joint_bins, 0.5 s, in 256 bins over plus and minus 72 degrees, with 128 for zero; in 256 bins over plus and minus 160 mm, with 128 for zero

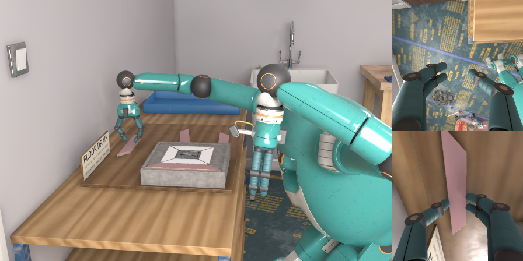R joints 115 71 -74 48 -85 98 22, 637 -443 48, -1 0 -100, -95 30 1, 29, tips 0 -24 145, 12 23 146, -12 23 146. L joints 127 115 -60 119 -66 111 -74, 368 399 199, 13 8 -99, -38 -92 -12, 39, tips 0 29 145, 12 -28 147, -12 -28 147. Torso joints 345. Base. Camera 653 1276 628, -15 -94 -31, -99 17 -2

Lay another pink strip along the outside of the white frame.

125 129 128 130 129 126 129 61 128 128 128 128 128 128 128 128 128 128 128 128 128 128 128 128 79 128 128 128 128 128 128 128 128 128 128 128 128 128
